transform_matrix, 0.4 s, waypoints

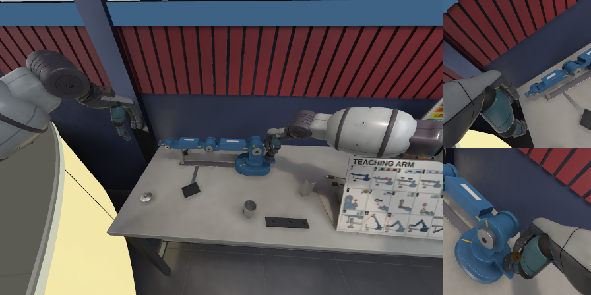R 797 -224 980, 2 1 -100, 96 27 2, 20, tips 23 37 153, 30 79 154, 6 76 154. L 659 380 1173, 0 -1 -100, -100 0 0, 59, tips 22 -18 153, 30 -97 155, 6 -97 155. Base. Head 3 39. Camera 187 5 1482, 78 4 -63, 5 -100 0
right matrix: -0.266 0.964 0.019 0.797 0.964 0.266 0.006 -0.224 0.001 0.020 -1.000 0.980; gripper: 0.020; thumb: 0.023 0.037 0.153; index: 0.030 0.079 0.154; middle: 0.006 0.076 0.154
left matrix: 0.002 -1.000 0.003 0.659 -1.000 -0.002 -0.006 0.380 0.006 -0.003 -1.000 1.173; gripper: 0.059; thumb: 0.022 -0.018 0.153; index: 0.030 -0.097 0.155; middle: 0.006 -0.097 0.155
base: 0.000 0.000 0.000
head: 0.053 0.681

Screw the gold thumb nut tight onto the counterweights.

right matrix: -0.266 0.963 0.028 0.798 0.964 0.266 0.007 -0.224 -0.001 0.029 -1.000 0.969; gripper: 0.006; thumb: 0.023 0.049 0.150; index: 0.029 0.070 0.152; middle: 0.006 0.072 0.152
left matrix: 0.002 -1.000 0.003 0.659 -1.000 -0.002 -0.006 0.380 0.006 -0.003 -1.000 1.174; middle: 0.006 -0.097 0.154
